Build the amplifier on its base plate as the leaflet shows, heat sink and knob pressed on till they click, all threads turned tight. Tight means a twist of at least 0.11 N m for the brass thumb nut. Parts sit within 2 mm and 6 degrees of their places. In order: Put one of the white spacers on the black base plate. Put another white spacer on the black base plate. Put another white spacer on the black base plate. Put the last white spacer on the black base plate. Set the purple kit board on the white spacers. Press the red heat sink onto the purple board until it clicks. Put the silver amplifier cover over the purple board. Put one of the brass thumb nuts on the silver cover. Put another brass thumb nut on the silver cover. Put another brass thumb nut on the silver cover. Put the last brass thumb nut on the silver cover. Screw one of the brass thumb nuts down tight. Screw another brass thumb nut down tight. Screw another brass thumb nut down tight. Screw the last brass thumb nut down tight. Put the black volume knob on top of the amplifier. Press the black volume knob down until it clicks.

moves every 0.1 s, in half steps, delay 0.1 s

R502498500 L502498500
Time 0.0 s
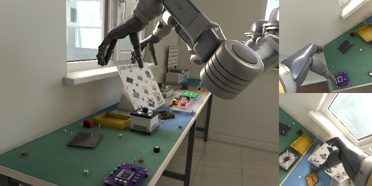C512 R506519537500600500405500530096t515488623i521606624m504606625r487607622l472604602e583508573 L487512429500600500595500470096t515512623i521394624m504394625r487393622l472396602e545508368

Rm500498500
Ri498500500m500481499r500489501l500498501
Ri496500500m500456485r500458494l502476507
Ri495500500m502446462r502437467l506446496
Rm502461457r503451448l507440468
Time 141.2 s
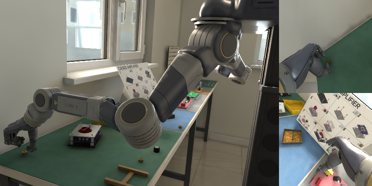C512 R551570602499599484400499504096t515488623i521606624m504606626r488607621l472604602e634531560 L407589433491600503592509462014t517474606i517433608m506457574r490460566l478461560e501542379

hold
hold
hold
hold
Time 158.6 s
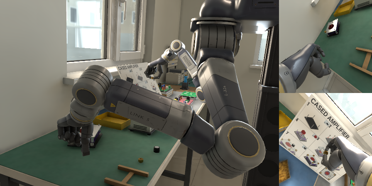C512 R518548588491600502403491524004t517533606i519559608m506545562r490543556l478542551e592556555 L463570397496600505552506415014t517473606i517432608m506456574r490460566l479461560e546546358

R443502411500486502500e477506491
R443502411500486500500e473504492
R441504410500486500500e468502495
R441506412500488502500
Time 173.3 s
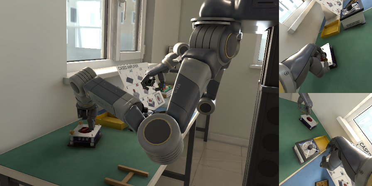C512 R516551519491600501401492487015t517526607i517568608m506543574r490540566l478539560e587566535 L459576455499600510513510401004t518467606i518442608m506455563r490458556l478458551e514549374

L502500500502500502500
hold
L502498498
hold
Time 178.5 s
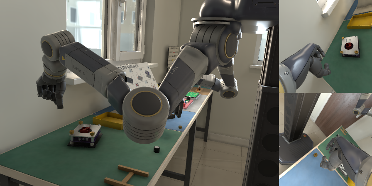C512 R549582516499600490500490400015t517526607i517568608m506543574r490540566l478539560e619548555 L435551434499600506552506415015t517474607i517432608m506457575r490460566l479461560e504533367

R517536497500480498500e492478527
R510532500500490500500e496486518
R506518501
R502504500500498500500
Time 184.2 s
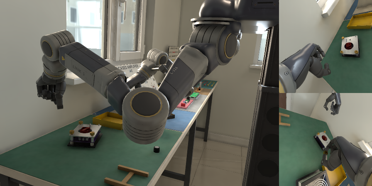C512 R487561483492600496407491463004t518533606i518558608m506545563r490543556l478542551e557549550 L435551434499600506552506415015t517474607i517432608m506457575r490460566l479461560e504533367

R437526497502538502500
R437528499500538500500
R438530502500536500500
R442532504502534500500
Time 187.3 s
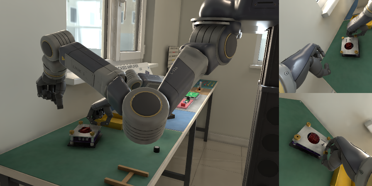C512 R461583482493600503401493513003t517533606i519558608m506545563r490543556l478542551e543548535 L435551434499600506552506415015t517474607i517432608m506457575r490460566l479461560e504533367

Rt500498500i500501500 Li501505500
Rt500497501i500503500 Li500505500
Rt500496501i500504500 Lt500499500i500505500
Rt500493501i499508500m500499503r500499502l500499501 Lt500498500i501505500
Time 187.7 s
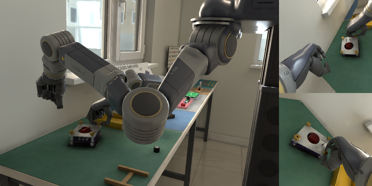C512 R461583482494600503401493513007t517531607i519561608m506545563r490543556l478542551e543548535 L435551434499600506552506415006t518469607i518440608m506457574r490460566l479461560e504533367

Rt500496499m500499506r500497503l501498505 Lt500497500i501505500
Rt501499499i499503499m500500506r500499505l500499503 Lt500496500i501505500
Rm500500506r500499503l501498503 Lt500496500i500505500
Ri499500500m500500505r500500502l501498503 Lt500497499i500504499
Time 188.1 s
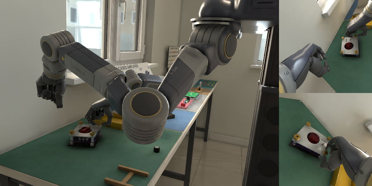C512 R461583482494600503401493513015t517526606i518567608m506544568r490541559l478540555e544548535 L435551434499600506552506415000t518466607i519445608m506457574r490460566l479461560e504533367

Rm500499504r500500502 Lt500497499
Rr500500502 Lt500497500
Rr500500502l500500502 Lt500496500i500501500
Rm500500501r500500502 Lt500496500
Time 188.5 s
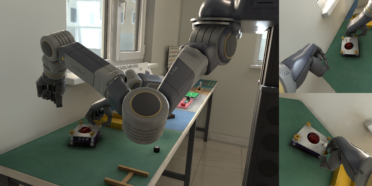C512 R461583482494600503401493513014t518526606i517567608m506543573r490541563l479538558e544548535 L435551434499600506552506415000t518462607i519448608m506457574r490460566l479461560e504533367

R504492501500498500500r500500502 Lt500500499
R504478501500494500500r500500502l500501501 Lt500498498i500503498m500500498r500500499l500500499
R502474500500486500500 L507504507500496502500i501503498m500500497r500500497l501500498
R502482500500476500500 L514512519500492502500m500500497l501500497
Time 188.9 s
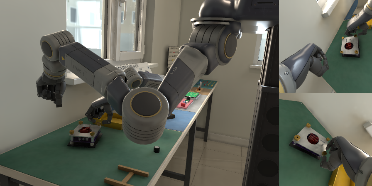C512 R461580482494600503401493510014t518526606i517567608m506543574r490541565l478539559e543548535 L435552434499600506552506415000t517461606i519449608m507457573r490460565l479461559e504533367

R502490500500468500500 L521530535500488502500m500500497r500500497
R502494500500464498500e505488526 L529554547502484502500m500500497r500499498l500499498
R502494500498464498500 L534570554501482504500r500499498
R502496500498464500500 L535574556501480504500l500499499e534550525
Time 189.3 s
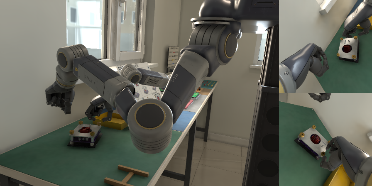C512 R461578482494600501402495481014t518526606i517567608m506543574r490541566l478539560e544546541 L441563444496600506562507422000t517460606i520449608m507457569r490459562l479460556e510543370

R502498500500464500500 L535574556501480504500e533548529
R502498500500466498500 L532572552501482504500
R502496498498466498500 L524560540502488502500
R502496500500464500500 L514544523500492502500m500499499
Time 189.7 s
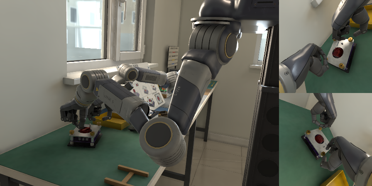C512 R461578482495600499411496456014t518526606i517567608m506543574r490541566l478539560e544543545 L447579455493600507572509431000t517460606i520449608m507457569r490459561l479460555e517553377

R502496500500464500500 L508528510
R502498498500464498500
R502496500500464498500e486480507
R502498500500464498500
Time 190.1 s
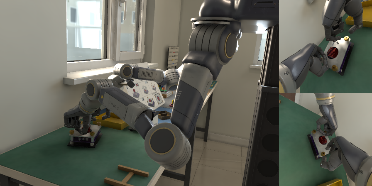C512 R461578482497600499424497435014t518526606i517567608m506543574r490541566l478539560e543541546 L447583457493600506573509432000t517460606i520449608m507456568r490459561l479460555e519555379

R502498500500464500500
R502498498500464500500
R502496500500464498500
R502496500500464498500 L502500500
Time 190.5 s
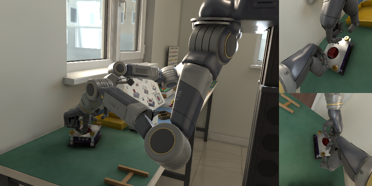C512 R461577481498600498448498415014t518526606i517567608m506543574r490541566l478539560e539536546 L447583457493600506573509432000t517460606i520449608m507456568r490459561l479460555e519555379

R502498498502464500500
R502498498502464500500
R502496500500464500500
R502496500500464500500e473474482
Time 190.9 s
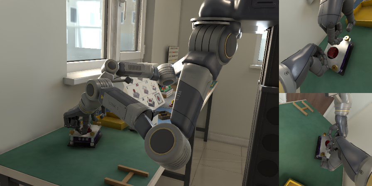C512 R461577481499600498473498404014t518526606i517567608m506543574r490541566l478539560e534533542 L447583457493600506573509432000t517460606i520449608m507456568r490459561l479460555e519555379

R502498498502466500500
R502498500502466498500
R502498500502464498500 Lt500499499
R502500498502464500500
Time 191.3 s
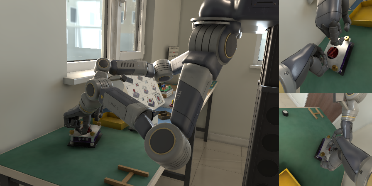C512 R461577481500600500500500400014t518526606i517567608m506543574r490541566l478539560e528527536 L447583457493600506573509432000t517460606i520449607m507456568r490459561l479460555e519555379

R504502499500466500500
R504504501500468500500
R502508500502472500500
R502512500502482500500
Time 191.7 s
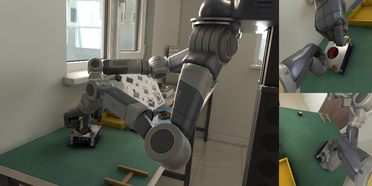C512 R461578481500600500525500403014t518526606i517567608m506543574r490541566l478539560e523523528 L447583457493600506573509432000t517461606i520449607m507456568r490459561l479460555e519555379

R504510501500490500500
hold
hold
hold
hold
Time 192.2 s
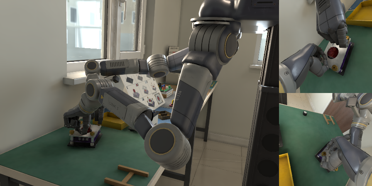C512 R461580481500600500529500404014t518526606i517567608m506543574r490541566l478539560e522522525 L447583457493600506573509432000t517461606i520449607m507456568r490459561l479460555e519555379

L502498500
L502496500
hold
hold
Lt500498499
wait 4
Lt501497499i500502499
hold
L504502501t500498499
L502512500
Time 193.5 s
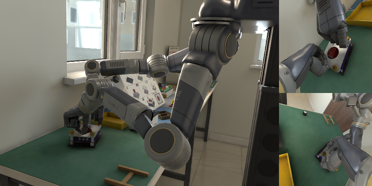C512 R461580481500600500529500404014t518526606i517567608m506543574r490541566l478539560e522522525 L447583456493600506573509432000t518460606i519449607m507456568r490459561l479460555e519555379

L502518500
L502518500
L504522501t501496499i501503499
L502526500t501494498i501506497m500500499r500499498l500500498
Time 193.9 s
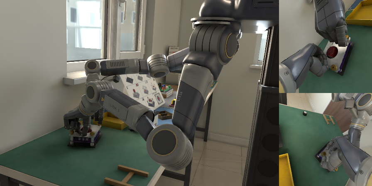C512 R461579481500600500529500404014t518526606i517567608m506543574r490541566l478539560e522522525 L447584457492599507573511432000t517461604i520449606m507456568r490459561l479460555e521556379

R500502500 Li501506498m500500497r500500497
Lt501494499r500500497l500499498
Lm500500497r499499497l500499498
Lm500499498
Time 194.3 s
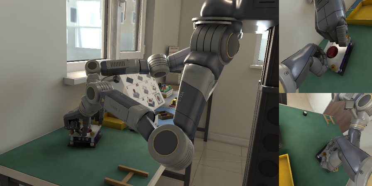C512 R461580480500600500529500404014t518526606i517567608m506543574r490541566l478539560e522522525 L447585457492599507573511432000t518460603i521450605m507456565r490459558l478459553e520556380

Lm500499498l500499498
Lr500499499
hold
R500502502t500501500i500499500
R497508504
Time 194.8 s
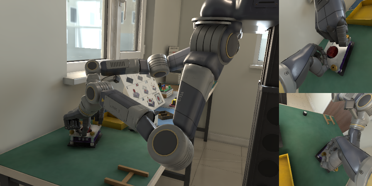C512 R461580481500600500529500404014t518526606i517567608m506543574r490541566l478539560e522522525 L447585457492599507573511433000t518460603i521450605m507455563r490457556l478458551e520556380

R495512503
R496514501
R498512500
hold
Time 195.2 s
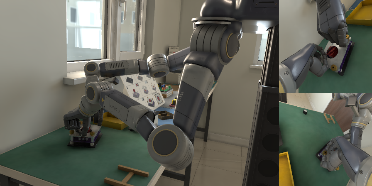C512 R460583481500600500529500404013t518527606i517566608m506543574r490541566l478539560e521522522 L447585457492599507573511433000t518460603i521450605m507455563r490457556l478458551e520556380

hold
R502500502
hold
hold
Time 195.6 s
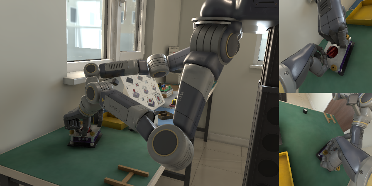C512 R460583481500600500529500404013t518527606i517566608m506543574r490541566l478539560e522522523 L447585457492599507573511433000t518460603i521450605m507455563r490457556l478458551e520556380

Rt500504500i501495500
hold
Rt500504500i501495500
Ri500495500
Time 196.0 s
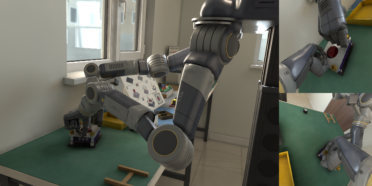C512 R460583481500600500529500404007t518531606i518562608m506543574r490541566l478539560e522522523 L447585457492599507573511433000t518460603i521450605m507455563r490457556l478458551e520556380

Rt500502500i500499500
Rt500502500
Rt500500499i500497498
Rt500502498i501494497m500500497r500500498l501500498
Rt500504497i501492496r500500497
Ri501493497m500500497r500500497l501500497
Rt500505498i501493497m500500497r500500497
Rm500500497r500500497l501500498
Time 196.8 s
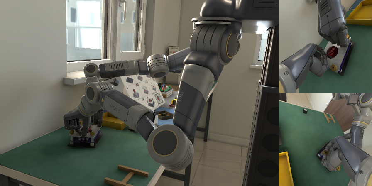C512 R460583481500600500529500404003t518533605i518559607m506543571r490541563l479539557e522522522 L447585457492599507573511433000t518460603i521450605m507455563r490457556l478458551e520556380

Rm500500497r500500497l501500498
Rt501504498m500500497r500500497l500500498
hold
Rm500500497r500501497l500500498
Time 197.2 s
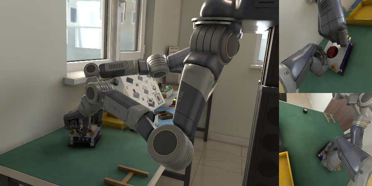C512 R460583481500600500529500404003t518533606i518559608m507544566r490540559l479539554e522522522 L447585457492599507573511433000t518460603i521450605m507455563r490457556l478458551e520556380

hold
hold
Rm500501498r499501499l500501499
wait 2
Ri501497498m500499502r500499501l500499501
Rt500499500i500504500m500499503r500499502l500499502
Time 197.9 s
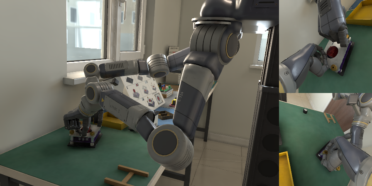C512 R460583481500600500529500404004t518533606i518560608m507544563r490541557l478540552e522522522 L447585457492599507573511433000t518460603i521450605m507455563r490457556l478458551e520556380

Rt500498500i501505500m500500503r500499503l501499503
Rt496498500i504503500m500500503
Rt492500500i507499500r500500502l501500502
Rt490501500i509496500m500500502r500500502
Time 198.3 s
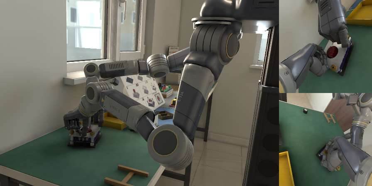C512 R460583481500600500529500404007t514532606i523564608m507544567r490540560l479539555e522522523 L447585457492599507573511433000t518460603i521450605m507455563r490457556l478458551e520556380

Rt493502500i507496500m500500502l500500501
Rt498504499i502495499l500500501
Rt503507499i496493498r500500501
Rt506509498i495491497m500500501
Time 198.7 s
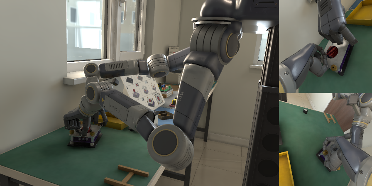C512 R460583481500600500529500404000t509536605i527558607m506544569r490540562l478539556e522522523 L447585457492599507573511433000t518460603i521450605m507455563r490457556l478458551e520556380

Rt506506499l501500501
Ri496494497r500500501
Rt506505497
Rt506505497i495494496
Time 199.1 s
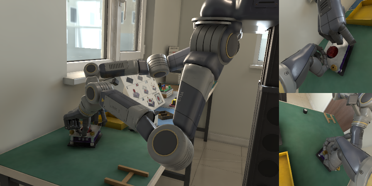C512 R460583481500600500529500404000t511537606i525557608m506544570r490540563l479539557e522522523 L447585457492599507573511433000t518460603i521450605m507455563r490457556l478458551e520556380

Rt507505497i496494496
Ri496494496m500500501
Rt507506496
Ri498493496
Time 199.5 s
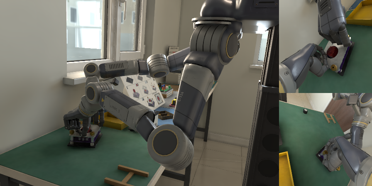C512 R460583481500600500529500404002t515535606i520559608m506544571r490540563l479539557e522522523 L447585457492599507573511433000t518460603i521450605m507455563r490457556l478458551e520556380

Rt505507496
Rt503499500i499501500
Rt502498500i499504500
Rt501497500i499504500
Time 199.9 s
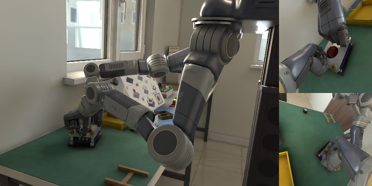C512 R460583481500600500529500404005t519533606i518562608m507544571r490540563l479539557e521522522 L447585457492599507573511433000t518460603i521450605m507455563r490457556l478458551e520556380

Rt498498499i502502499
Rt493500500i506500500
Rt490501500i510498500
Rt490502500i509496500
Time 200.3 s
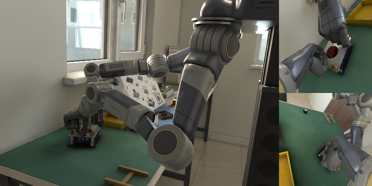C512 R460583481500600500529500404007t512532606i524563608m506544571r490540563l479539557e522522523 L447585457492599507573511433000t518460603i521450605m507455563r490457556l478458551e520556380

Rt495503499i504495499
Rt501506499i498493498
Rt505509498i495491497
Rt506507499
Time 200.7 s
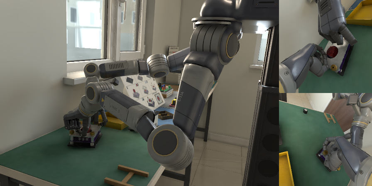C512 R460583481500600500529500404000t509537605i527557607m506544571r490540563l479539557e522522523 L447585457492599507573511433000t518460603i521450605m507455563r490457556l478458551e520556380

Ri496494497
Rt506505498
Rt506505497i495494496
Rt507505497
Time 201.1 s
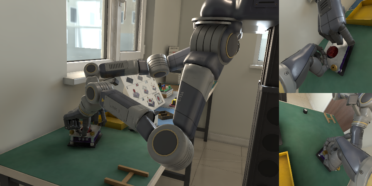C512 R460583481500600500529500404000t511537606i525558608m506544571r490540563l479539557e522522523 L447585457492599507573511433000t518460603i521450605m507455563r490457556l478458551e520556380

Rt507505496i496494496
Rt507506496i497494496
Rt507507497
Ri499493497
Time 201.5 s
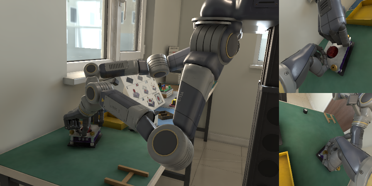C512 R460583481500600500529500404002t516535606i520560608m506544571r490540563l479539557e522522523 L447585457492599507573511433000t518460603i521450605m507455563r490457556l478458551e520556380

Rt503499500i499500500
Rt502498500i499502500
Rt502497499i499504499
Rt500498499i500503499
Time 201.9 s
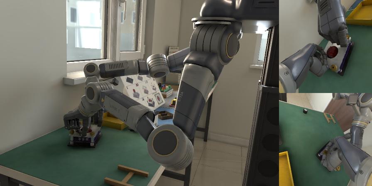C512 R460583481500600500529500404006t519532606i518562608m506544571r490540563l479539557e521522522 L447585457492599507573511433000t518460603i521450605m507455563r490457556l478458551e520556380

Rt495499500i504501500
Rt490501500i508499500
Rt489502500i510496500
Rt493503500i507496500
